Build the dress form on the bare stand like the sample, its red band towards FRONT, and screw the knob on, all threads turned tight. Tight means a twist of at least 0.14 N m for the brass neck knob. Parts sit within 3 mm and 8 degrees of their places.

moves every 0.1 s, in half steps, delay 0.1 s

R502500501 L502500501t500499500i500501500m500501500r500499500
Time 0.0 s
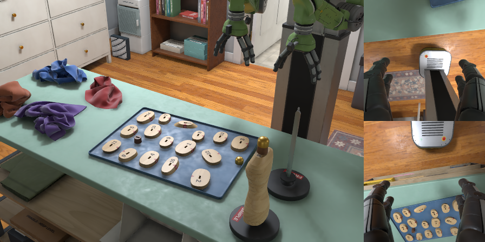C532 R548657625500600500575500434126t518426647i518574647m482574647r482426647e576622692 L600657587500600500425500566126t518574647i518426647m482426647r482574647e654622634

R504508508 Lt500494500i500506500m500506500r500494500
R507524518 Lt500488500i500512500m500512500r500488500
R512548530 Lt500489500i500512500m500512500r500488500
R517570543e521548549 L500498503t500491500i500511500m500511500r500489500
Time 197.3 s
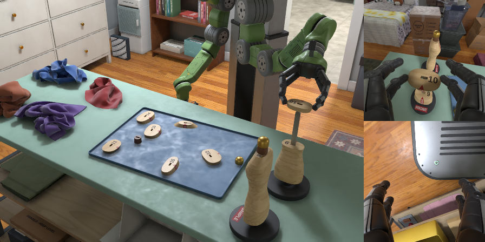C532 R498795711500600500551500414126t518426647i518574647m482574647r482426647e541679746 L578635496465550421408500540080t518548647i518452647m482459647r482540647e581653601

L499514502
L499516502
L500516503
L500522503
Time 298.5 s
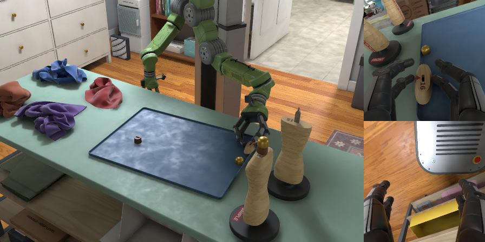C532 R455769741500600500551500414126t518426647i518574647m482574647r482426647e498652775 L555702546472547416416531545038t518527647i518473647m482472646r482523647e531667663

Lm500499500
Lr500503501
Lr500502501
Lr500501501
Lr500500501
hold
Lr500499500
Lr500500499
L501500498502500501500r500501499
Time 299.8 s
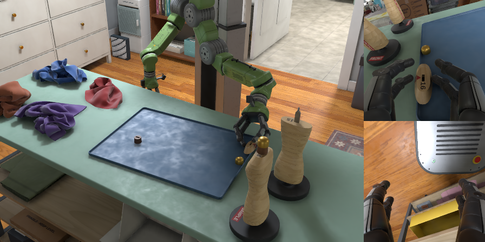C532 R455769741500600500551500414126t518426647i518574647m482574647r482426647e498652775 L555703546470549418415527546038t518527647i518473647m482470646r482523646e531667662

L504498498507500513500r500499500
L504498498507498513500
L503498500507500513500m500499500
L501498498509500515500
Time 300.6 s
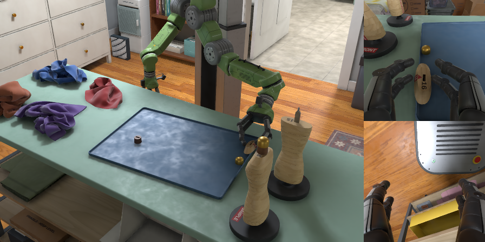C532 R455769741500600500551500414126t518426647i518574647m482574647r482426647e498652775 L556703545461550423412504547038t518527647i518473647m482469647r482523646e536665656

L500500500502500504500
L500498500502500501500
hold
hold
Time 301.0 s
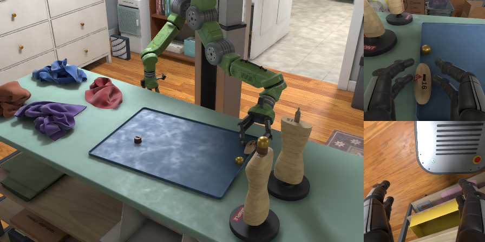C532 R455769741500600500551500414126t518426647i518574647m482574647r482426647e498652775 L557703545459550424412500547038t518527647i518473647m482469647r482523646e537665655

L499500502
Lm500505500r500497500
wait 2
Lm500503499r500497500
Lm500505499
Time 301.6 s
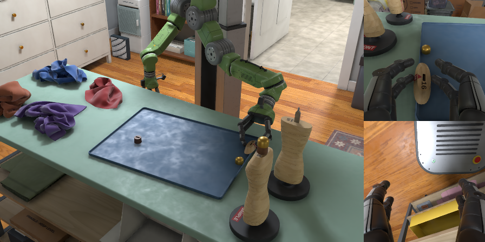C532 R455769741500600500551500414126t518426647i518574647m482574647r482426647e498652775 L557703545459550424412500547038t518527647i518473647m482472647r482521646e537664655

Lm500507499r500497501
hold
Lr500495500
Lr500494498
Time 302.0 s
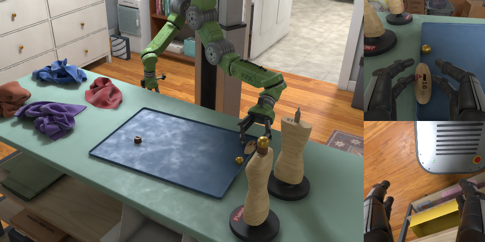C532 R455769741500600500551500414126t518426647i518574647m482574647r482426647e498652775 L557703545459550424412500547038t518527647i518473647m482474647r482522648e537664655

hold
hold
L499500502m500501499r500497498
hold
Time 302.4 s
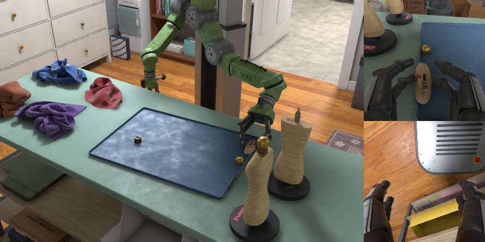C532 R455769741500600500551500414126t518426647i518574647m482574647r482426647e498652775 L557703545459550424412500547038t518527647i518473647m482473647r482521648e537664655

L499500502r500496498
Lm500504499r500494498
Lm500505499r500493498
Lm500507498r500492498
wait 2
L500500500m500502500r500499500
L499502502m500503501r500499501
L499502502m500504501r500498501
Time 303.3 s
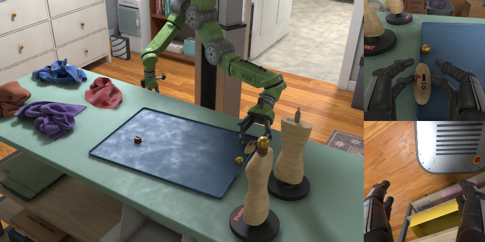C532 R455769741500600500551500414126t518426647i518574647m482574647r482426647e498652775 L556703545459550424412500547038t518527647i518473647m482473646r482521646e537665655

Lm500506501r500496500
Lm500507500r500494499
Lm500507498r500492497
hold
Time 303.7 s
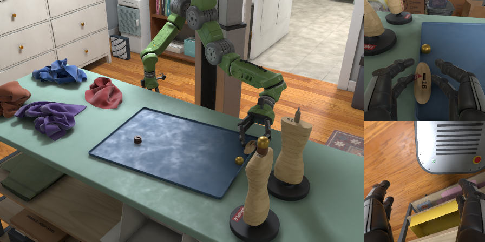C532 R455769741500600500551500414126t518426647i518574647m482574647r482426647e498652775 L557704545459550424412500547038t518527647i518473647m482473648r482521648e537665655

hold
L500498500
L500494500
L499488502
L499482502
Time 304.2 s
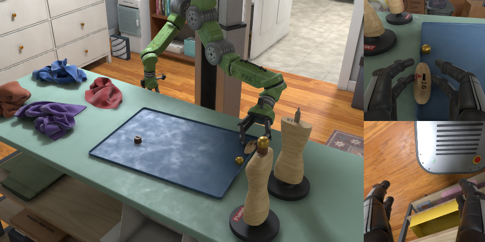C532 R455769741500600500551500414126t518426647i518574647m482574647r482426647e498652775 L557703545459550424412500547038t518527647i518473647m482473647r482521647e537665655

L500476500502500504500
L502468497504498508500
L511444483504488508500
L517420468504478508500
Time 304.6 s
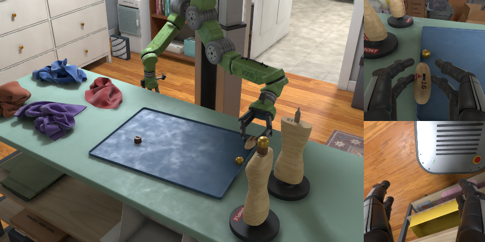C532 R455769741500600500551500414126t518426647i518574647m482574647r482426647e498652775 L557697545459550424411496545038t518527647i518473647m482473647r482521647e537663655

L522416459503470510500
L525426454503466510500
L522448459501470508500
L518468471501476508500
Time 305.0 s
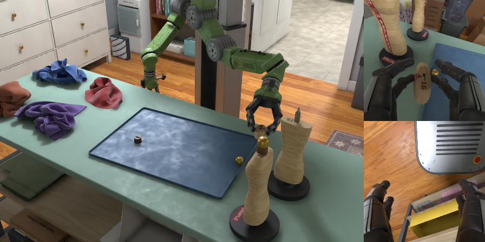C532 R455769741500600500551500414126t518426647i518574647m482574647r482426647e498652775 L563680535473550418404488524038t518527647i518473647m482473647r482521647e538659651

L512484481501484508500
L509492489501490508500
L504498495501494508500
L501498498500498510500
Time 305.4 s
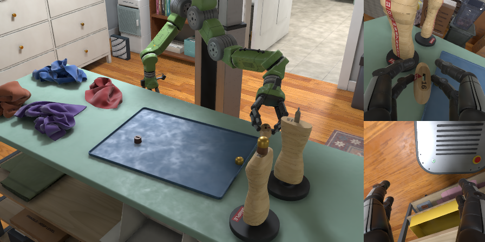C532 R455769741500600500551500414126t518426647i518574647m482574647r482426647e498652775 L565678531479550416403482514038t518527647i518473647m482473647r482521647e539657649

L502498501500500510500
L502498504501500508500
L500498503501500508500
L499498502502500507500
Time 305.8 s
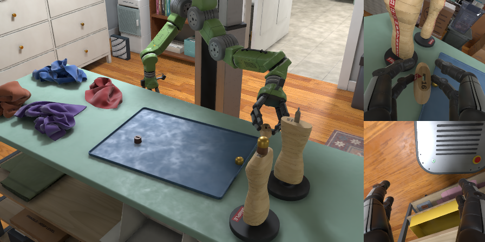C532 R455769741500600500551500414126t518426647i518574647m482574647r482426647e498652775 L566678531476548416404474513038t518527647i518473647m482473647r482521647e540657648

L499500502
hold
hold
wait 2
B501499500
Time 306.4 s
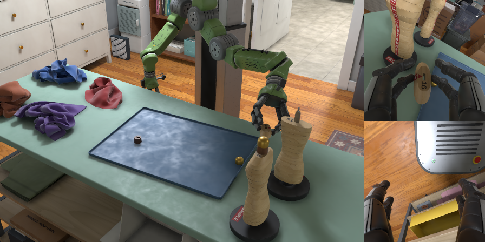C532 R455769741500600500551500414126t518426647i518574647m482574647r482426647e498652775 L566678531475549416405472513038t518527647i518473647m482473647r482521647e540656647

B505491501
B511479502
B516471503
L490490507498500499500 B516471503
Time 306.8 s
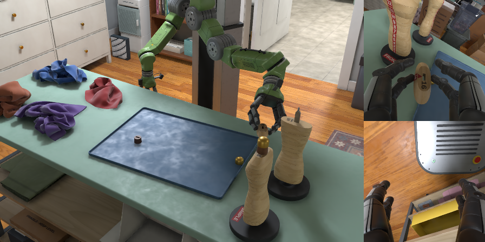C532 R450769744499600500551501414126t518426647i518574647m482574647r482426647e494652778 L562679534475549416405472512038t518527647i518473647m482473647r482521647e537656650

B511481502
L502504497
hold
hold
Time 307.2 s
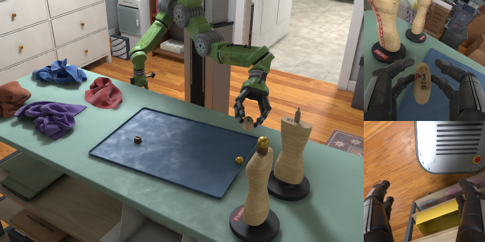C532 R442770749501600500551499414126t518426647i518574647m482574647r482426647e485652783 L553677539476548416405473512038t518527647i518473647m482473647r482521647e529656655

hold
hold
hold
hold
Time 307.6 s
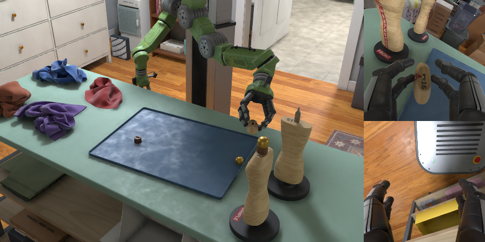C532 R443769748500600500551500414126t518426647i518574647m482574647r482426647e486652782 L556678538475548416405472512038t518527647i518473647m482473647r482521647e529657655

hold
hold
hold
R499504502 L499504502
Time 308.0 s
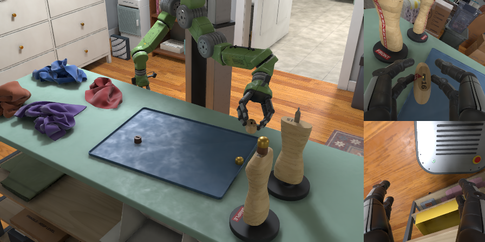C532 R443769748500600500551500414126t518426647i518574647m482574647r482426647e485652782 L555678538475548416405472512038t518527647i518473647m482473647r482521647e529656655

R499518502e500518500 L498514503e500518500
R499534502e500534500 L498530503e500534500
R500540500e500540500 L499540502e500540500
R500536500e500538500 L500536500e500538500
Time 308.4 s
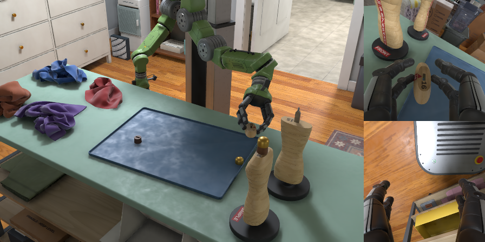C532 R443775748500600500551500414126t518426647i518574647m482574647r482426647e485656782 L555683538475548416405472512038t518527647i518473647m482473647r482521647e529660655

R500526500e502528501 L500522500e500528500
R499510502 L499508502
hold
hold
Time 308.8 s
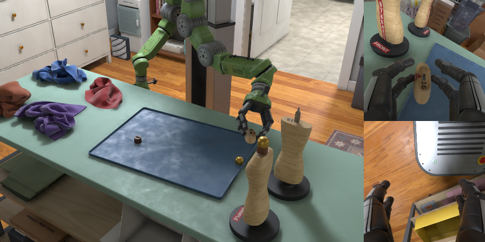C532 R443779748500600500551500414126t518426647i518574647m482574647r482426647e485662782 L555687538475548416405472512038t518527647i518473647m482473647r482521647e529666655

hold
hold
L504482495500496500500
L508462486500490500500
L514438475500484500500
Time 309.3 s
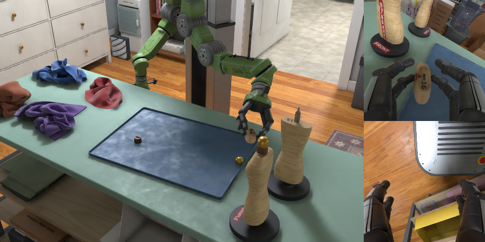C532 R443779748500600500551500414126t518426647i518574647m482574647r482426647e485662782 L556686538476548416405472511038t518527647i518473647m482473647r482521647e529666654

L522422469500480500500
L523414467500476500500
L523412467500472500500
L523412470500470500500
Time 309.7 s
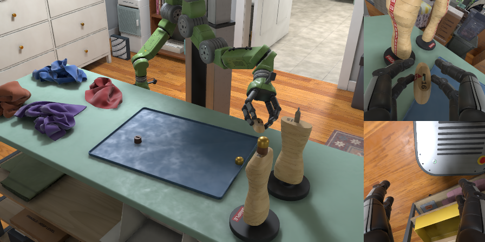C532 R443779748500600500551500414126t518426647i518574647m482574647r482426647e485662782 L561671531488548413404472497038t518527647i518473647m482473647r482521647e530660649

L521410473498470499500
L521412476500468497500
L520416480501466498500
L521422483500464500500
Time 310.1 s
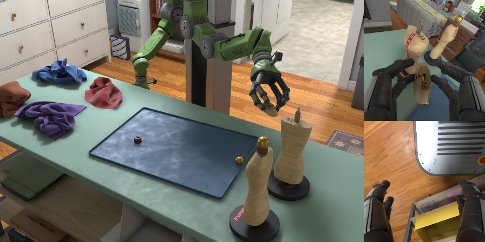C532 R443779748500600500551500414126t518426647i518574647m482574647r482426647e485662782 L566652524509548413407472475038t518527647i518473647m482473647r482521647e531652643

L521430483498464499500
L519444479500464500500
L518452473500464500500
L519462462501464498500
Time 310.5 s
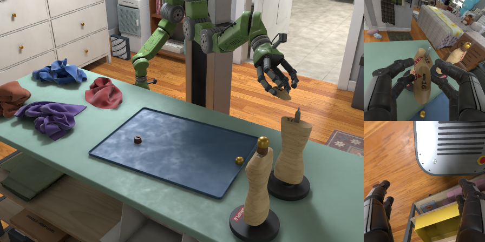C532 R443779748500600500551500414126t518426647i518574647m482574647r482426647e485662782 L572637520531548418417471451038t518527647i518473647m482473647r482521647e529643634

L519474449501464498500
L518484431498466499500
L515494421498468499500
L510506432501476498500
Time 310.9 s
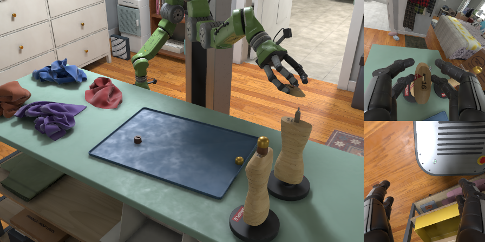C532 R443779748500600500551500414126t518426647i518574647m482574647r482426647e485662782 L577630508552548429433472431038t518527647i518473647m482473647r482521647e528633620

L505514451501484498500
L502518474498490499500
L500516493
L500512500
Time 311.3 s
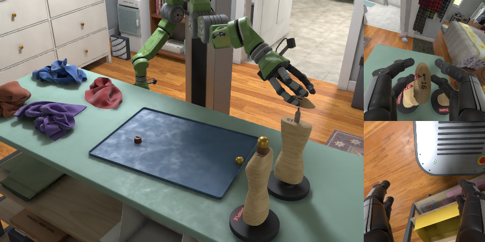C532 R443779748500600500551500414126t518426647i518574647m482574647r482426647e485662782 L579633497562548438444472422038t518527647i518473647m482473647r482521647e526623609

hold
hold
hold
hold
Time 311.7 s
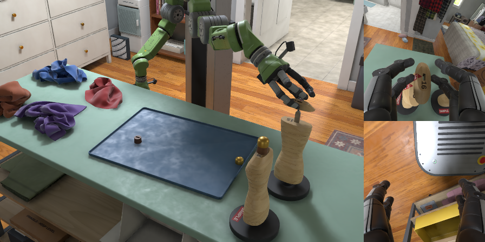C532 R443779748500600500551500414126t518426647i518574647m482574647r482426647e485662782 L579634496562548438444472422038t518527647i518473647m482473647r482521647e526624609

hold
L501498506
hold
hold
